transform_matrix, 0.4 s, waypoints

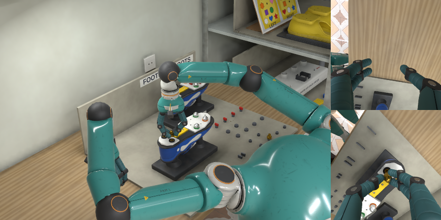R 452 166 185, 0 0 -100, 49 87 0, 9, tips 0 -12 145, 12 13 146, -12 14 146. L 349 458 177, 0 -1 -100, 91 41 0, 62, tips 0 40 145, 12 -39 146, -12 -39 147. Base. Camera -741 850 1076, 76 -42 -50, -51 -86 -5
right matrix: -0.870 0.494 0.002 0.452 0.494 0.870 -0.002 0.166 -0.003 -0.001 -1.000 0.185; gripper: 0.009; thumb: 0.000 -0.012 0.145; index: 0.012 0.013 0.146; middle: -0.012 0.014 0.146
left matrix: -0.406 0.914 0.004 0.349 0.914 0.406 -0.011 0.458 -0.011 -0.001 -1.000 0.177; gripper: 0.062; thumb: 0.000 0.040 0.145; index: 0.012 -0.039 0.146; middle: -0.012 -0.039 0.147
base: 0.000 0.000 0.000

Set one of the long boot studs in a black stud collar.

right matrix: -0.869 0.495 -0.001 0.447 0.495 0.869 -0.006 0.170 -0.002 -0.006 -1.000 0.172; gripper: 0.000; thumb: 0.000 -0.003 0.141; index: 0.012 0.005 0.144; middle: -0.012 0.007 0.144
left gripper: 0.063; thumb: 0.000 0.041 0.145
